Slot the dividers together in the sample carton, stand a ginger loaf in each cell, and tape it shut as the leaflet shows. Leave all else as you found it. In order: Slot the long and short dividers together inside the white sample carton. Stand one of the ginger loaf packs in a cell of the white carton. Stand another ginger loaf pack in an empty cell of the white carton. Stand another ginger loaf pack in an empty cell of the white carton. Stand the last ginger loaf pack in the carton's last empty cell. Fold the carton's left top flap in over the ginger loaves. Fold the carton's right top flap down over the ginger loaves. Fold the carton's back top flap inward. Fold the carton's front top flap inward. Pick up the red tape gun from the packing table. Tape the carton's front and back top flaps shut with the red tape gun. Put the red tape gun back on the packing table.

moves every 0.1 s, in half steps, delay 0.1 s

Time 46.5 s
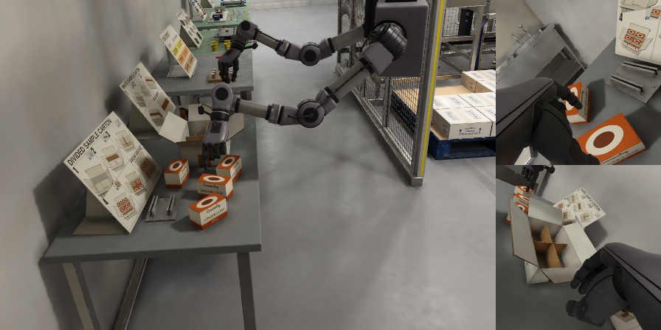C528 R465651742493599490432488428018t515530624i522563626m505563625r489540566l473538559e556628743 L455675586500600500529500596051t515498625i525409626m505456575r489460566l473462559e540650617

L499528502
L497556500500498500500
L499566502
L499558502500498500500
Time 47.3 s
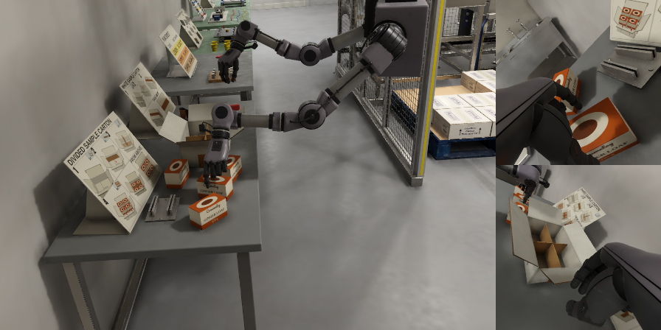C528 R465651742493599490432488428018t515530624i522563626m505563625r489540566l473538559e556628743 L454693587501600500527500596051t515499625i525409626m505456575r489460566l473462559e542652619

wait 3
Lt500499500i500499500
Lt500496500i500503500
hold
Lt500496500
Lt500496500i500503500
Lt500496500
Lt500496500i500503500
Lt500497500i500503500
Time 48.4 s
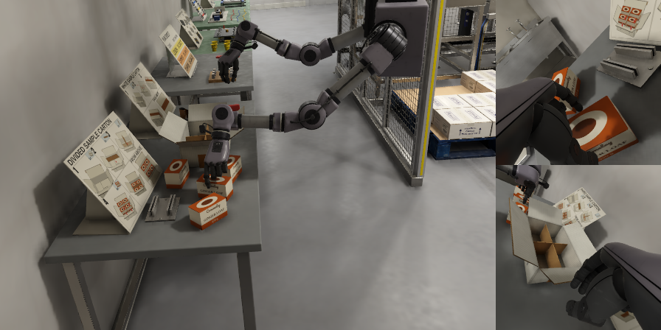C528 R465651742493599490432488428018t515530624i522563626m505563625r489540566l473538559e556628743 L454693587500600500527500596041t515492625i524414626m505456575r489460566l473462559e542652619

Lt500497500i500503500
Li500503500
Lt500498500i500503500
Lt500503500i500504500
Li500504500
Li500504500
Lt500500499i500501500
Lt501485499i499514497m500500498r500500499l500500499
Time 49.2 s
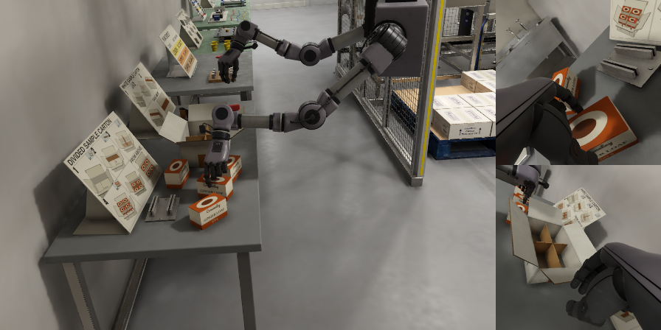C528 R465651742493599490432488428018t515530624i522563626m505563625r489540566l473538559e556628743 L454693587500600500527500596039t515493625i523420626m505456575r489460566l473462559e542652619

Lt502470496i498528493m500500497r500500497l500500497
Lt503461492i497536488m500500497
Lm500500497r500500497
Lt505460490i497537487m500500497r500500497l500500498
Lm500500497l500500498
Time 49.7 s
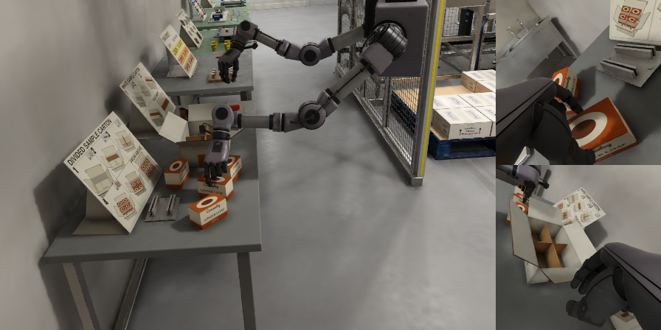C528 R465651742493599490432488428018t515530624i522563626m505563625r489540566l473538559e556628743 L454693587501600500527500596033t513488624i523423625m505456571r489460563l473462556e542652619

Li497538486m500500497r500500497l500500498
Lm500500497r500499497l500499498
L501494498
L501466498t507461489m500500497r500499497l500499498
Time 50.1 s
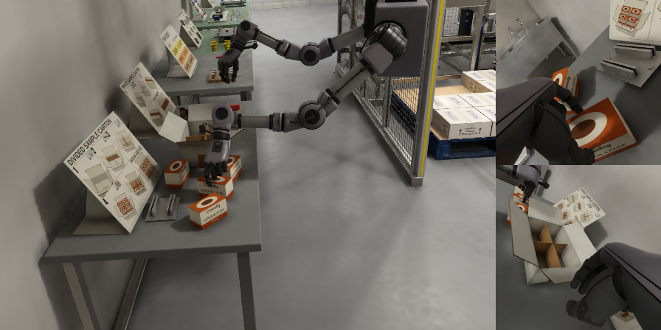C528 R465651742493599490432488428018t515530624i522563626m505563625r489540566l473538559e556628743 L454693587501600500527500596033t512487624i523423625m505456567r489459559l473462554e542652619

L500432500
L496398502
L495382506500502500500t509462489m500499498r500499499l500499499
L496382525500512500500
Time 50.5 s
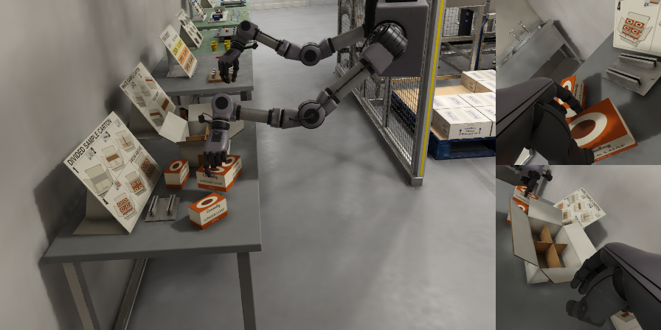C528 R465651742493599490432488428018t515530624i522563626m505563625r489540566l473538559e556628743 L454680587500600500527500596032t512487624i523423625m505456565r488458556l473461552e541650618

L496392548500524500500
L495408572500534500500
L493414588500542500500
L493420595501546498500
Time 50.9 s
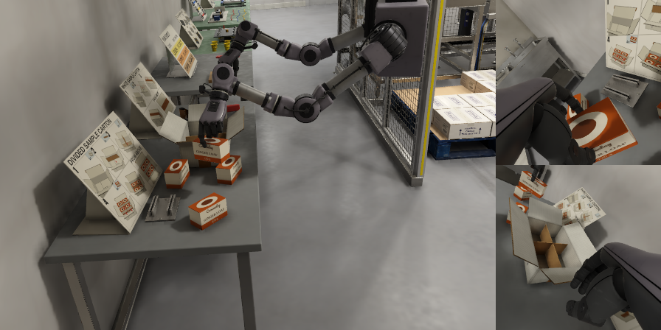C528 R465651742493599490432488428018t515530624i522563626m505563625r489540566l473538559e556628743 L453657597500600500542501591033t514487624i523423625m505455563r488457556l472460551e537646623

L492424597501548498500
L493446595500546500500
L494470596500546500500
L493500598500548500500
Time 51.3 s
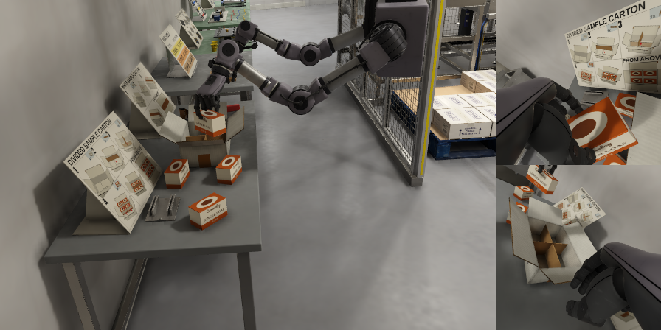C528 R465651742493599491432488428018t515530624i522563626m505563625r489540566l473538559e556628743 L452642618500600499571500570033t514488624i523423625m505455563r488457556l472460551e535642634

L492526600503548500500
L494550601503548500500
L494564601502548501500
L495572599500548500500
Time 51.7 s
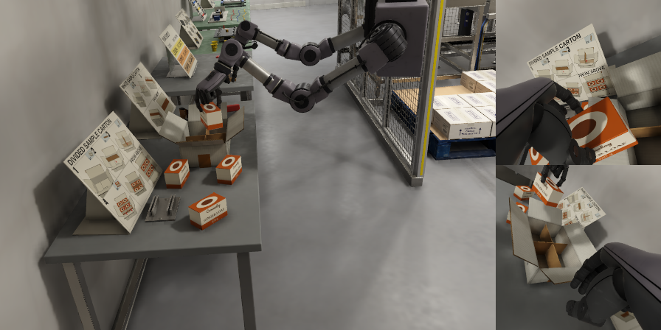C528 R465651742493599491432488428018t515530624i522563626m505563625r489540566l473538559e556628743 L450647640500600500592500539033t514488624i523423625m505455563r488457556l472460551e539645645

L493568595502546501500
L494542561502530501500
L498512519
hold
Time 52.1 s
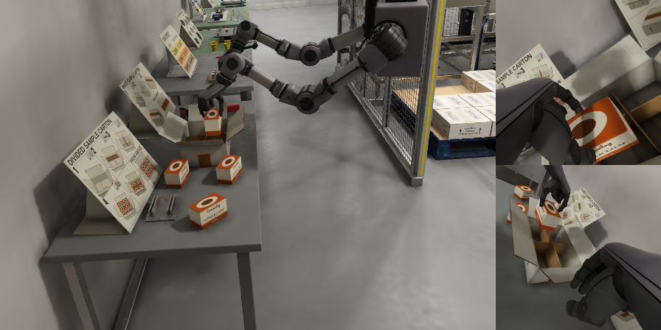C528 R465651742493599491432488428018t515530624i522563626m505563625r489540566l473538559e556628743 L449660658500600499600500510033t514488624i523423625m505455563r488457556l472460551e544649652

hold
L503530500506498499500
L503558500510498497500
L504568498507498498500
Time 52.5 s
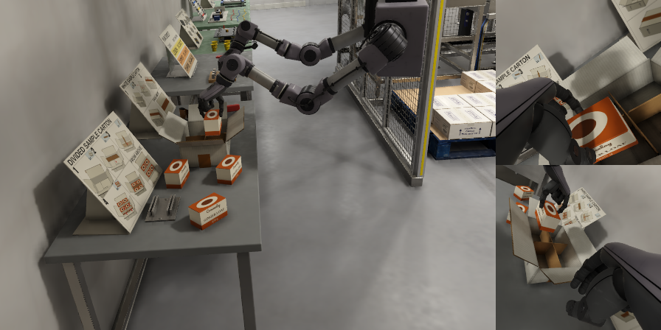C528 R465651742493599490432488428018t515530624i522563626m505563625r489540566l473538559e556628743 L449662659500600501600500510033t514488624i523423625m505455563r488457556l472460551e545650652

L500558500
L497560500
L496562499
L497558498
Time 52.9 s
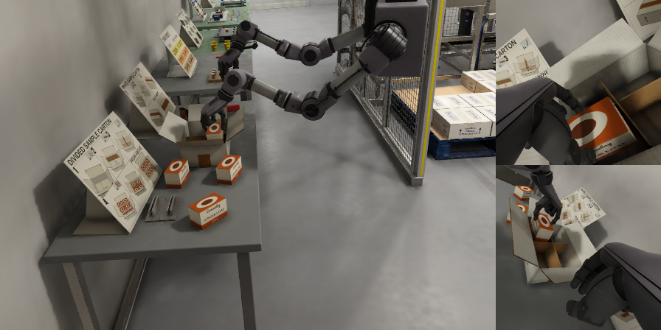C528 R465651742493599490432488428018t515530624i522563626m505563625r489540566l473538559e556628743 L449676659501600504599498510033t514488624i523423625m505455563r488457556l472460551e549655650

L497548500
L497540500
L499534502
L500518500
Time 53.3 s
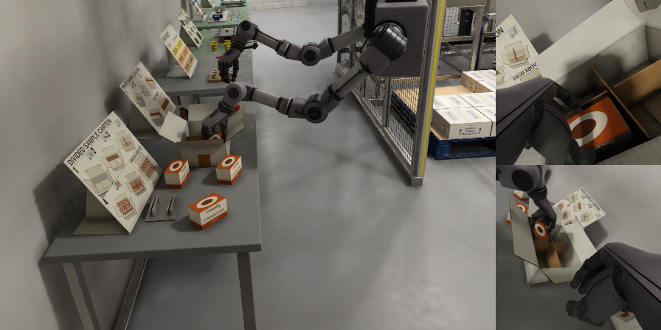C528 R465651742493599491432488428018t515530624i522563626m505563625r489540566l473538559e556628743 L449688659501600504599498510033t514488624i523423625m505455563r488457556l472460551e551658649

L500504500
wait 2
L500500500t504480497i498520496
Lt500499500i500501500
Lt500501500i500499500
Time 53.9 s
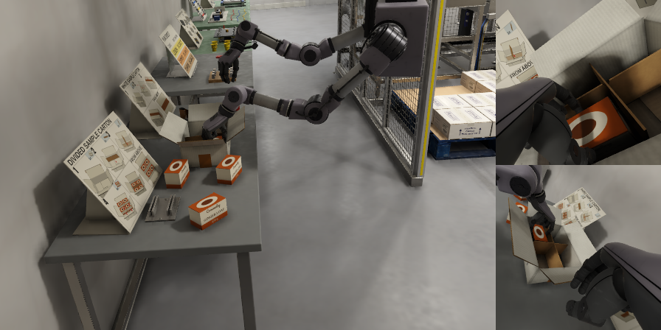C528 R465651742493599490432488428018t515530624i522563626m505563625r489540566l473538559e556628743 L449690659501600504599499511034t514488624i523423625m505455563r488457556l472460551e551658648

hold
Lt500500499i500500499
Li500499500
Lt500502500i500498500
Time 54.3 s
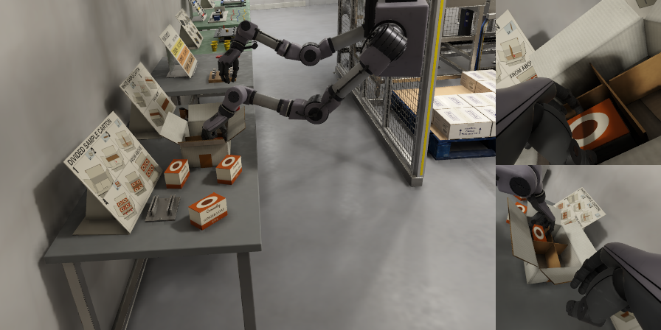C528 R465651742493599490432488428018t515530624i522563626m505563625r489540566l473538559e556628743 L449691659501600504599499511037t514490624i523420625m505455563r488457556l472460551e551658648

Lt500503500
hold
Lt500503500
hold
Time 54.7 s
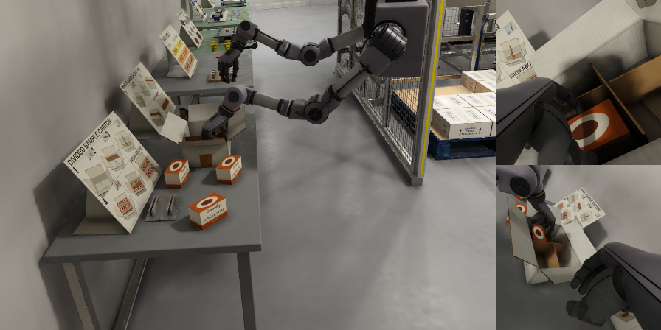C528 R465651742493599490432488428018t515530624i522563626m505563625r489540566l473538559e556628743 L449690659501600504599499511040t514492624i524419625m505455563r488457556l472460551e551658648

Lt500504500i500497500m500501505r500502504l500501503
Lt501502500m500502507r500503506l500501504
Lt501501500i500497500m500502508r500502508l500501505
Lt501499500m500500506l500501504
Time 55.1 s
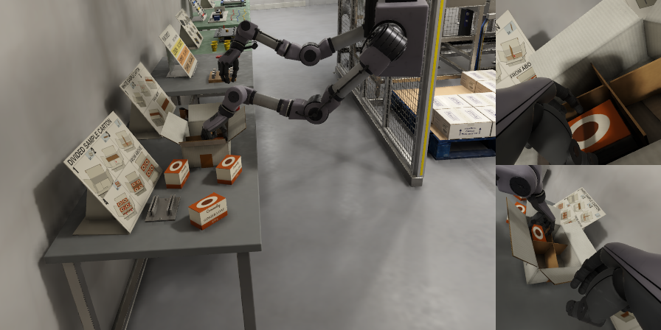C528 R465651742493599490432488428018t515530624i522563626m505563625r489540566l473538559e556628743 L449690659501600504599499511042t515494624i524416625m505457568r489460560l473461555e551658648

Lm500499504r500500504l500501504
Lt501498500
Li500501500
L500490500t501498500m500500501
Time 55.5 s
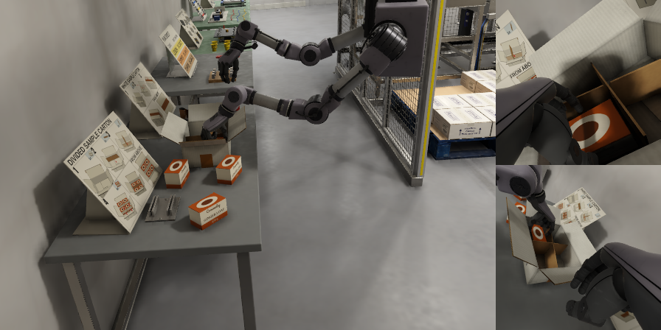C528 R465651742493599490432488428018t515530624i522563626m505563625r489540566l473538559e556628743 L449690659501600504599499510042t515493624i524415625m505456573r489460565l473462559e551658648

L500474500t501497500
L498458499
L498446499t500499500
L500450500t499500500
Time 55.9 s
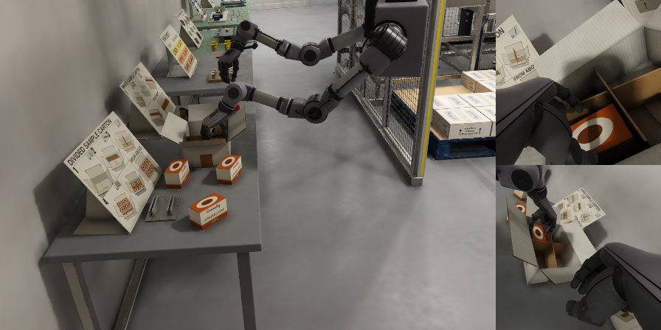C528 R465651742493599490432488428018t515530624i522563626m505563625r489540566l473538559e556628743 L449686659501600504599499510039t516490624i524416625m505456574r489460566l473462559e551657649

L500476500
hold
hold
hold
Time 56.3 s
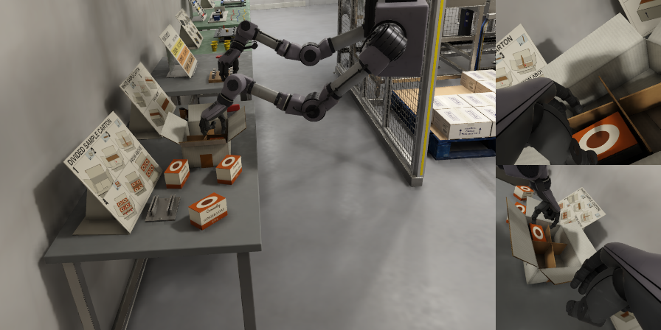C528 R465651742493599490432488428018t515530624i522563626m505563625r489540566l473538559e556628743 L449679658501600504599499511039t515490624i524416625m505456574r489460566l473462559e549656649

L498448499t500504500i500497500
L500398493503502500500t500508500i501493500
L503384470511506498500i501493500
L511404440518510496500t500505500
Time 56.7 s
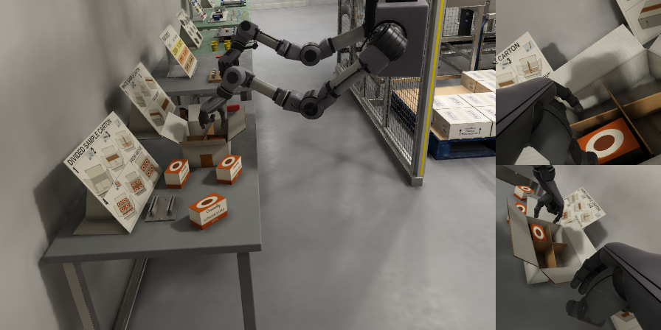C528 R465651742493599490432488428018t515530624i522563626m505563625r489540566l473538559e556628743 L449668658501600505599499510044t515494624i524413626m505456574r489460566l473462559e546653649

L515430411526514495500
L517454392532518494500
L521476377538522494500
L523496377540522493500
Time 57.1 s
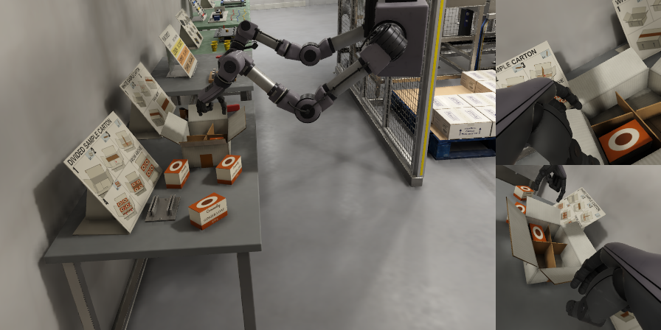C528 R465651742493599490432488428018t515530624i522563626m505563625r489540566l473538559e556628743 L452652641505597522600495500051t515499624i525409625m505456574r489460566l473462559e540650628

L523522387536520495500
L520546402534518495500
L515572418529514495500
L511592430525512497500
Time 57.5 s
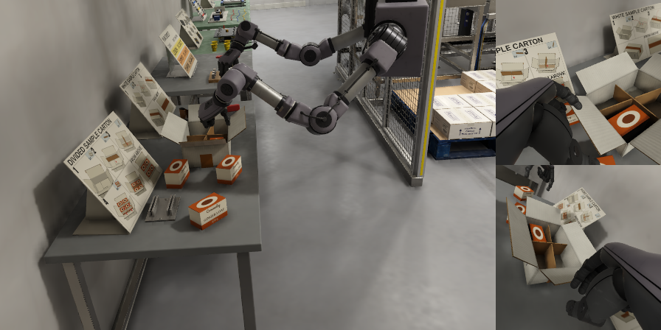C528 R465651742493599490432488428018t515530624i522563626m505563625r489540566l473538559e556628743 L457656618514588545598494482051t515499624i525409625m505456574r489460566l473462559e548647592

L511606440521510499500
L511606446517508498500
L507566468
L501524488503500500500
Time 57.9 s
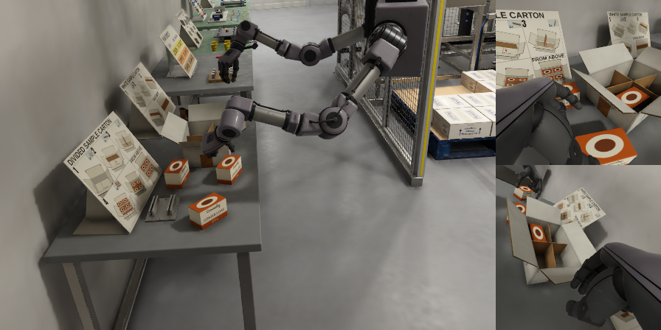C528 R465651742493599490432488428018t515530624i522563626m505563625r489540566l473538559e556628743 L459677605520579557596495473051t515499624i525409625m505456574r489460566l473462559e553646583

hold
L500500500
L502504501
L503524515
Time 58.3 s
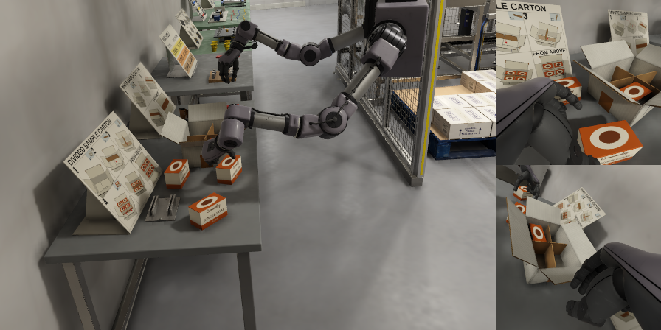C528 R465651742493599490432488428018t515530624i522563626m505563625r489540566l473538559e556628743 L460680604520579558596495473051t515499624i525409625m505456574r489460566l473462559e553646583

L507542530500498500500
L508548536
L509544532
L508536526
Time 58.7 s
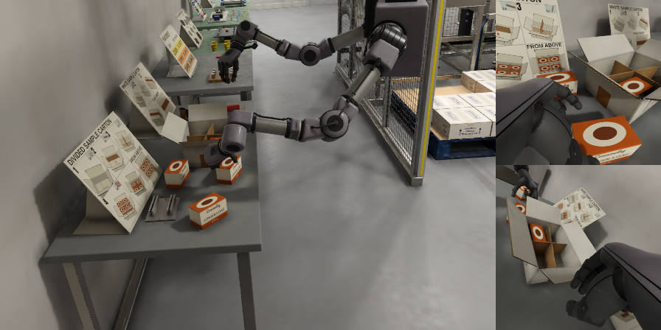C528 R465651742493599491432488428018t515530624i522563626m505563625r489540566l473538559e556628743 L461687609520579558596495474051t515499624i525409625m505456574r489460566l473462559e555650586

L506528522
L505518514
hold
hold
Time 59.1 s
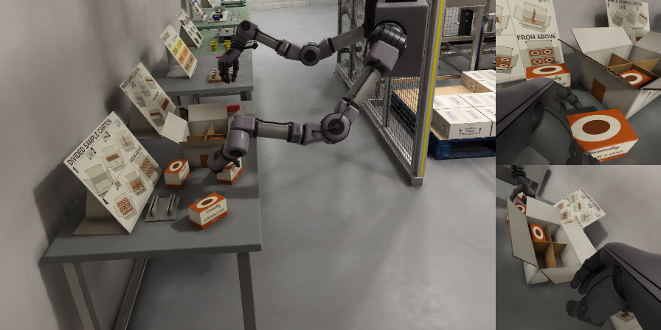C528 R465651742493599491432488428018t515530624i522563626m505563625r489540566l473538559e556628743 L462693614520579558596495474051t515499624i525409625m505456574r489460566l473462559e556654588

hold
Lt500498500i500502500
Lt500494500i499506500
hold
Lt500495500i499506500
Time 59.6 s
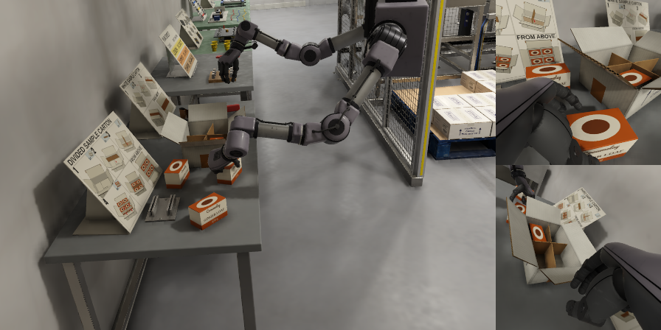C528 R465651742493599490432488428018t515530624i522563626m505563625r489540566l473538559e556628743 L462693614520579558596495474048t515497624i524411625m505456574r489460566l473462559e556654588

Lt500495500i499505500
Lt500495500i499505500
Li499505500
Lt500497500i499505500
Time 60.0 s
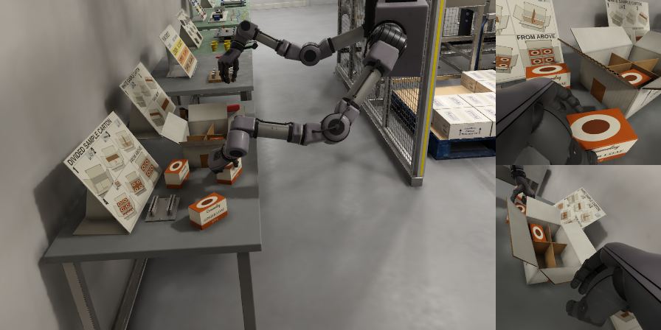C528 R465651742493599490432488428018t515530624i522563626m505563625r489540566l473538559e556628743 L462693614520579558596495474038t515490624i524418626m505456574r489460566l473462559e556654588

Lt500495500i499506500
Lt501480498i498520497m500500497r500499498l500500498
Lt502466493i497533491r500500497
Lt503462491i497536488m500500497l500500497
Lt504460489i497538486m500500497r500500497
Lm500500497r500500497l500500498
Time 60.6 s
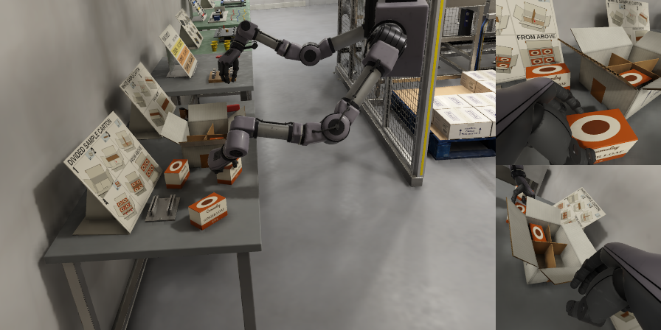C528 R465651742493599490432488428018t515530624i522563626m505563625r489540566l473538559e556628743 L462693614520579558596495474033t514487624i523422626m505456571r489460563l473462557e556654588

Lm500500497l500500498
Lm500500497r500500497l500500498
hold
L500498497t505461489m500500497r500499497l500499498
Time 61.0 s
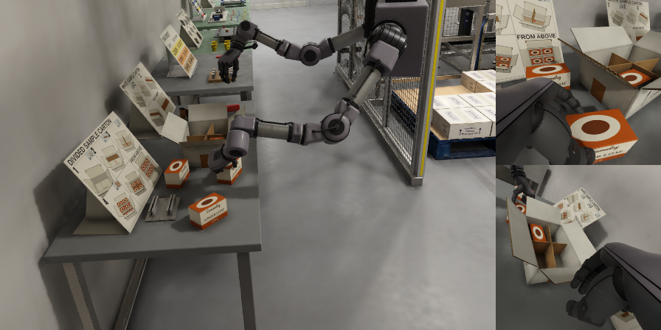C528 R465651742493599490432488428018t515530624i522563626m505563625r489540566l473538559e556628743 L462693614520579558596495474032t514487624i523422626m505456567r489460559l473462554e556654588

L504480491
L507458480m500500497l500499498
L511440468t508461489m500499498r500499499l500499498
L515424464
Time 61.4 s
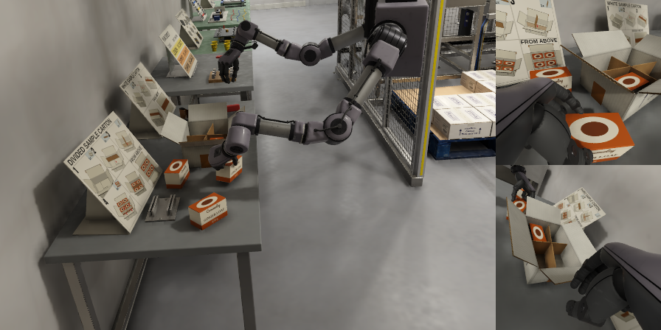C528 R465651742493599490432488428018t515530624i522563626m505563625r489540566l473538559e556628743 L463688611520579558596495474032t510486624i523422626m505456564r488459557l473461552e558653585

L516406479
L516394502500498500500t510461489m500499499r500499499l500499500
L529398525500496500500
L547410541503494500500
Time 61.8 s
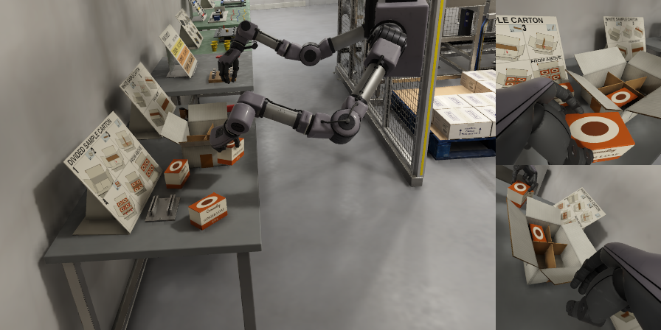C528 R465651742493599490432488428018t515530624i522563626m505563625r489540566l473538559e556628743 L467667608518579558597495475033t512486624i523422626m505455563r488458556l472460551e561646574

L558422552503494500500
L559428561501494498500
L535438567501492498500
L504446571503492500500
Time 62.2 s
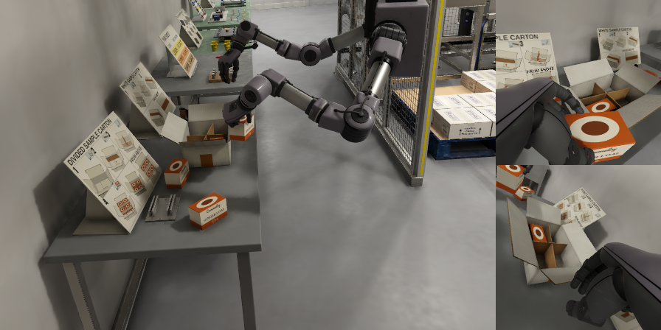C528 R465651741493599490432488428018t515530624i522563626m505563625r489540566l473538559e556628743 L479650620516580558598495481033t513487624i523422626m505455562r488457556l472460551e569640563

L467454576503494500500
L442462579502494501500
L424468583502494501500t509461488i497538486
L415472581500494500500
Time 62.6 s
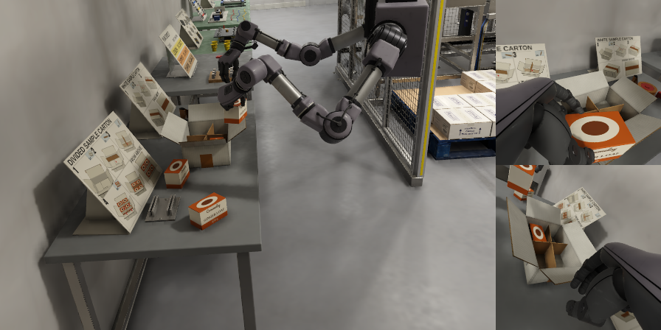C528 R465651742493599491432488428018t515530624i522563626m505563625r489540566l473538559e556628743 L471641637512579561599496486033t513487624i523422626m505455562r488457556l472460551e557650583

L412472582498494499500
L419474579498494499500
L450486552
L483496519499498502500
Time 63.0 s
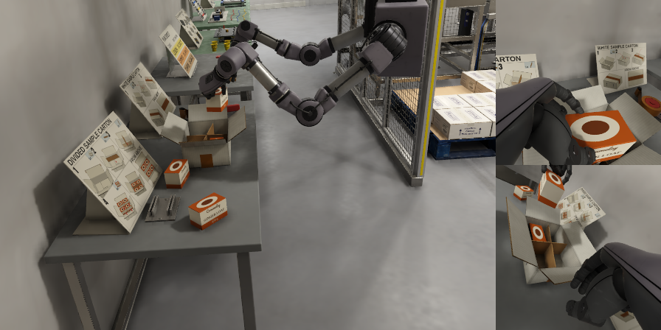C528 R465651742493599491432488428018t515530624i522563626m505563625r489540566l473538559e556628743 L454635653511578561599494490033t514487624i523422626m505455562r488457556l472460551e539648615

hold
L500500497
B501501500
B505508500
